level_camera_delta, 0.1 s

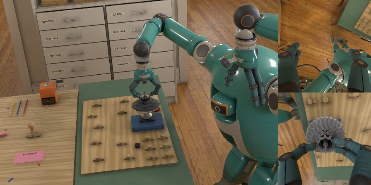R -38 928 1698, 1 100 0, -100 1 -8, 40, tips 0 -28 129, 12 29 131, -12 29 131. L 269 622 1127, 0 100 0, -42 0 91, 126, tips 0 75 145, 12 -74 147, -12 -74 147. Base. Camera 1092, -3 47 88, 100 7 0

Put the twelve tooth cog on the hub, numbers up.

R500506500500500500485t500505498i500497499m500496499 L500500500 B500500500
